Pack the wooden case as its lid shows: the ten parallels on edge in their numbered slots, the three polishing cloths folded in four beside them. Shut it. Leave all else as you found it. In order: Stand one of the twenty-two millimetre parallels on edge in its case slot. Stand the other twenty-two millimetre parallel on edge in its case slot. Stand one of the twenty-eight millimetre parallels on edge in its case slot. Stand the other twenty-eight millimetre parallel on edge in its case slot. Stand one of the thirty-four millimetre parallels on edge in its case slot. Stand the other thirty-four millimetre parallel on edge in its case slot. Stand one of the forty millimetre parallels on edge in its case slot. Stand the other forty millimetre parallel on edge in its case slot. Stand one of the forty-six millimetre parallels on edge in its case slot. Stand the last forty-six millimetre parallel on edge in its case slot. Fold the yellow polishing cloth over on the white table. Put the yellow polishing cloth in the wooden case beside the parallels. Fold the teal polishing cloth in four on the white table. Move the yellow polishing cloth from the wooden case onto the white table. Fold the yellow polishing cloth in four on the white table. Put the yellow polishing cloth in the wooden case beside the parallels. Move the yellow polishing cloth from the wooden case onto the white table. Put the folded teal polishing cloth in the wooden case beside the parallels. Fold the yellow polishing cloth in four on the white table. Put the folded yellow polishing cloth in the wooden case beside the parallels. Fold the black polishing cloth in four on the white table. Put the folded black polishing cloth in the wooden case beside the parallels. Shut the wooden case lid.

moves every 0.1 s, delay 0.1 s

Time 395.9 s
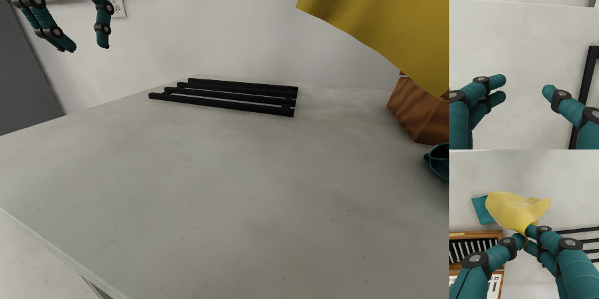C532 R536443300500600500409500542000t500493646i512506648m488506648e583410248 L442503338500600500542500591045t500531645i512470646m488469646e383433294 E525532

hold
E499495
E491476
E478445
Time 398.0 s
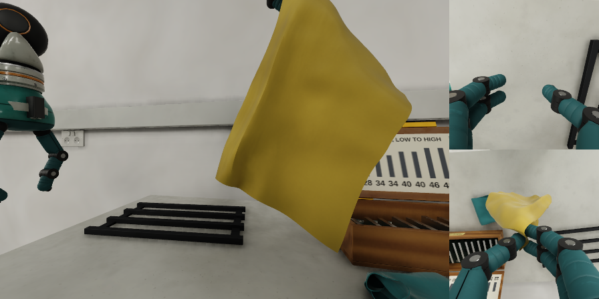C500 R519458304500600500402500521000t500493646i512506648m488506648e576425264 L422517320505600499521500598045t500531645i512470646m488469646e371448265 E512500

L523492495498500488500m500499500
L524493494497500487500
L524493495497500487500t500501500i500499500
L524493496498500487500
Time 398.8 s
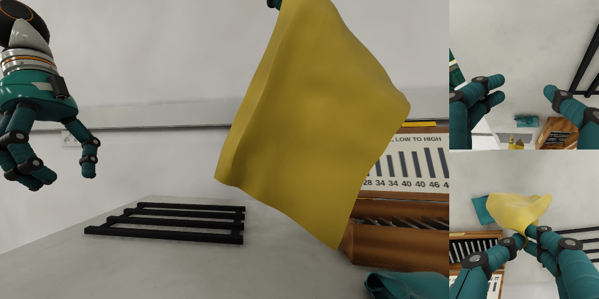C500 R519457304500600500402500521000t500493646i512506648m488506648e576425264 L443510315540591491520500598048t500533645i512468646m488468646e371449265 E512500

L524493495498500487500
L524494495498500487500
L523496495498501488500
L523496495498501488500
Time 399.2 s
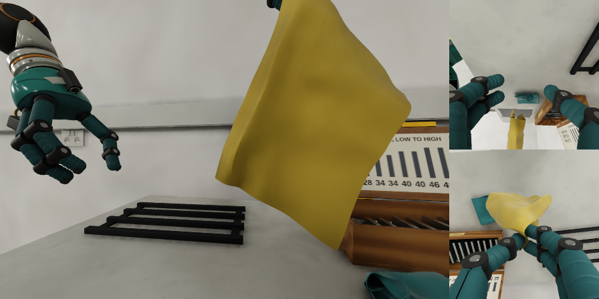C500 R519457304500600500402500521000t500493646i512506648m488506648e576425264 L454507313556582489520500598049t500533645i512468646m488468646e371449266 E512500

L522496495497500489500
L522496494497500489500e503498504
L522497494498500489500e503498504
L522496495498500489500e503500505
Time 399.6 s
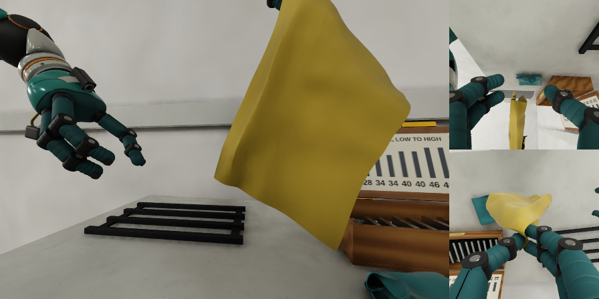C500 R519457304500600500402500521000t500493646i512506648m488506648e576425264 L464505310569571485521500598049t500533645i512468646m488468646e372449267 E512500

L522497495498500488500e503501506
L522497495498500488500
L522497494498500489500
L522497494498500489500
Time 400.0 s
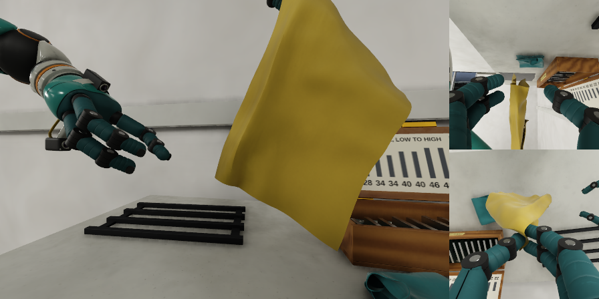C500 R519457304500600500402500521000t500493646i512506648m488506648e576425264 L474504308580557483521500598049t500533645i512468646m488468646e373449270 E512500

L522497495498500489500
L519497496498500490500
L515498496498500492500
L510498497499500495500
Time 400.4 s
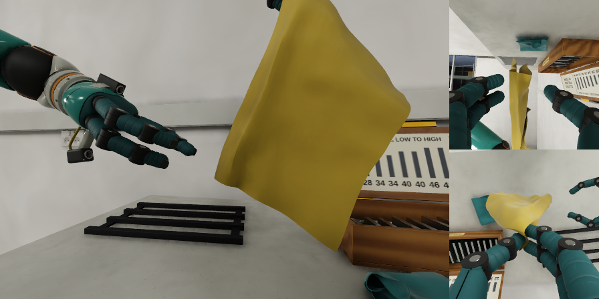C500 R519457304500600500402500521000t500493646i512506648m488506648e576425264 L483502306588544482521500598049t500533645i512468646m488468646e375451274 E512500

L505499499
L502500500500500499500
L500500500
hold
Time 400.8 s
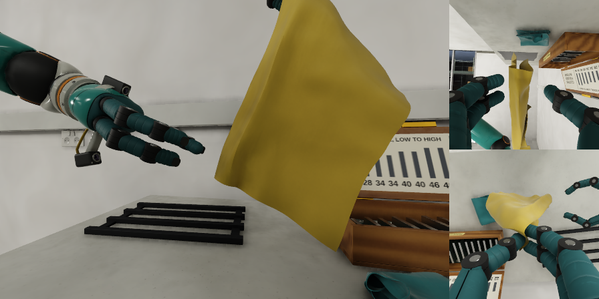C500 R519457304500600500402500521000t500493646i512506648m488506648e576425264 L485502305589541481521500598049t500533645i512468646m488468646e376452276 E512500

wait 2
R500500500500501500500
R500500500500503500500 L500500501
R500500500500504500500 L500500502t500501500i500499500m500499500
R500500500500506500500 L501500502
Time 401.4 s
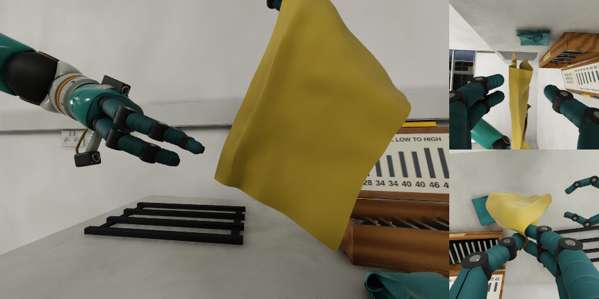C500 R519457304500600500403500523000t500493646i512506648m488506648e576425264 L485501305589541481521500598049t500533645i512468646m488468646e376452276 E512500

R500500500500508500500 L501500503
R500500500500509500500 L501500505
R500500500500510500500 L501499506
R500500500500511500500 L501499506
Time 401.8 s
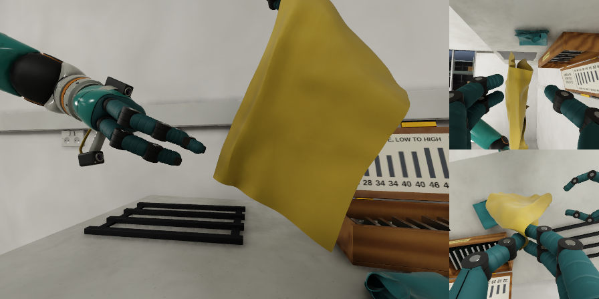C500 R519457304500600500406500534000t500493646i512506648m488506648e576424264 L486501307589541481521500598050t500534645i512467646m488467646e377452277 E512500

R500500500500511500500 L501499506
R500500500500511500500 L501500507
R500500500500511500500 L501500507t500501500i500499500m500499500
R500500500500511500500 L501499507
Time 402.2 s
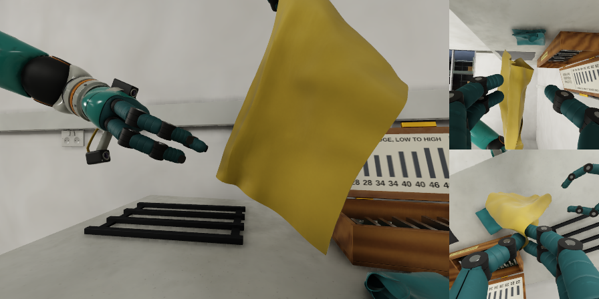C500 R519457304500600500413500549000t500493646i512506648m488506648e576424263 L486501310589541481521500598050t500534645i512467646m488467646e378452278 E512500

R500500500500510500500e499495496 L502499507
R500500500500510500500 L502500507
R500500500500511500500 L501500507i500499500m500499500
R500500500500511500500 L501499507
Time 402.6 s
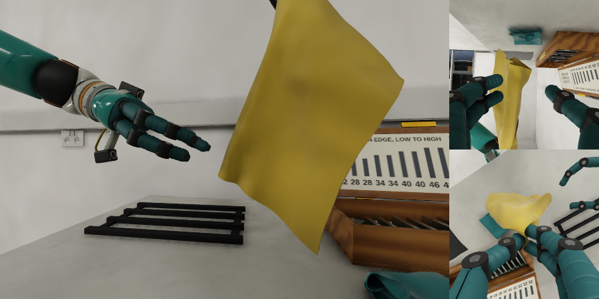C500 R519457304500600500422500562000t500493646i512506648m488506648e576422262 L487501313589541481521500598051t500535645i512466646m488466646e380452280 E512500

R500500500500510500500 L501499507
R500500500500510500500 L501499507
R500500500500511500500 L501499507t500501500e504497503
R500500500500511500500 L501500507e505497504
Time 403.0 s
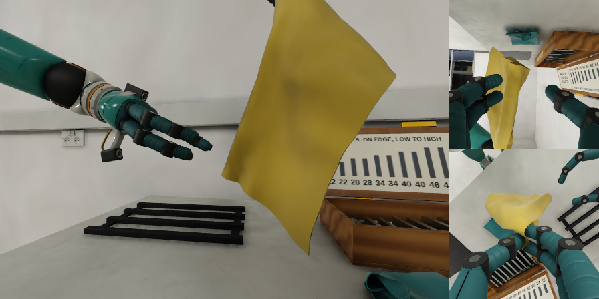C500 R519457304500600500433500574000t500493646i512506648m488506648e575421261 L487501316589541481521500598052t500535645i512466646m488466646e381452282 E512500

R500500500500510500500 L502500505
R500499500500510500500 L501499505
R500500500500509500500 L500499504
R499500499500507500500 L500500502
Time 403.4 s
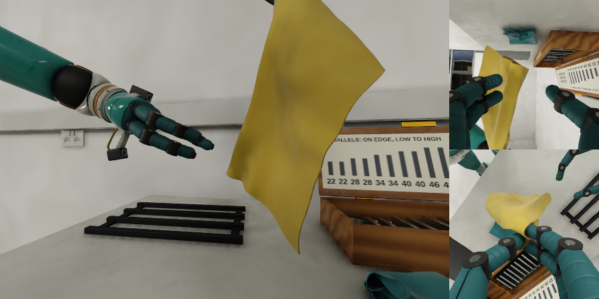C500 R519457304500600500446500584000t500493646i512506648m488506648e575420261 L488500319589541481521500598053t500536645i512466646m488466646e383451283 E512500

R500500499500505500500 L501500502
R500500500500503500500
hold
hold
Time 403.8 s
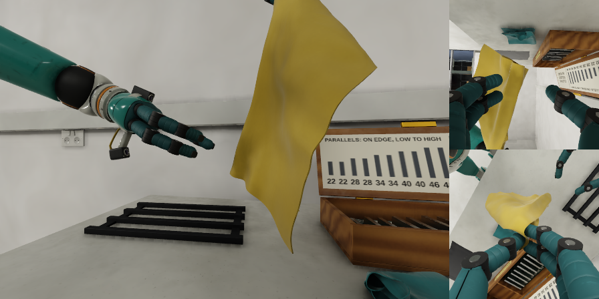C500 R519457304500600500453500588000t500493646i512506648m488506648e575420260 L488500319589541481521500598053t500536645i512466646m488466646e383451284 E512500

hold
hold
hold
hold
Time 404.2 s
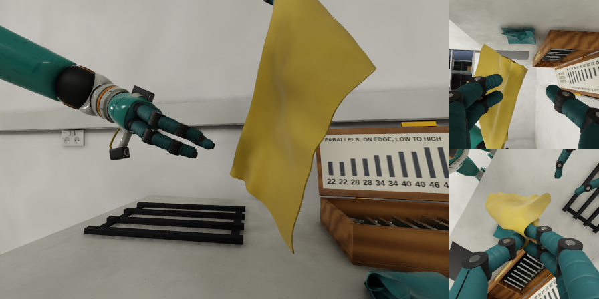C500 R519457304500600500453500588000t500493646i512506648m488506648e575420260 L488500319589541481521500598053t500536645i512466646m488466646e383451284 E512500

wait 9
L501501499
L502501499
L506502497
L509504495
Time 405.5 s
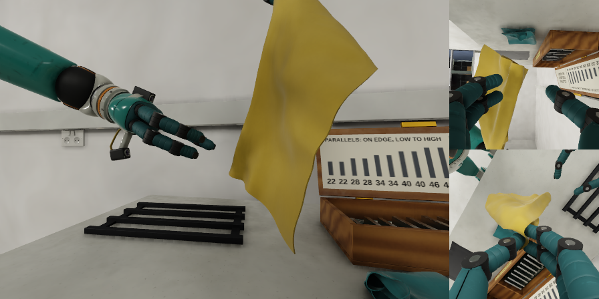C500 R519457304500600500453500588000t500493646i512506648m488506648e575420260 L489500319589541481520500598053t500536645i512466646m488466646e383452284 E512500

L512505493
L513505493
L513505493
L514506493
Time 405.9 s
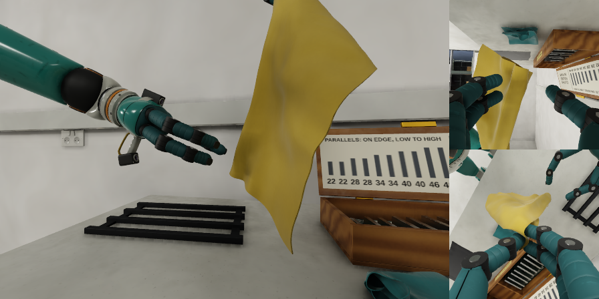C500 R519457304500600500453500588000t500493646i512506648m488506648e575420260 L494503316589541481521500598053t500536645i512466646m488466646e385452286 E512500

L513506494
L512505495
L512505496
L512506497
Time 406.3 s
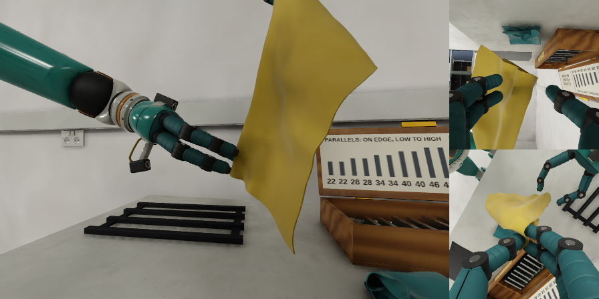C500 R519457304500600500453500588000t500493646i512506648m488506648e575420260 L499505314589541481521500598053t500536645i512466646m488466646e388453289 E512500

L510505498
L509504499
L506502499
L503501499
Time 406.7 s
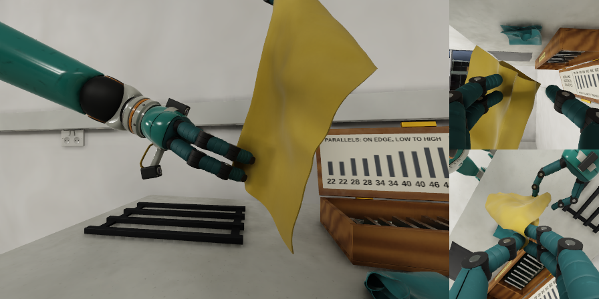C500 R519457304500600500453500588000t500493646i512506648m488506648e575420260 L504507313589541481521500598053t500536645i512466646m488466646e391454291 E512500

hold
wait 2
Lt500496500i500505500m500505500
hold
Lt500496500
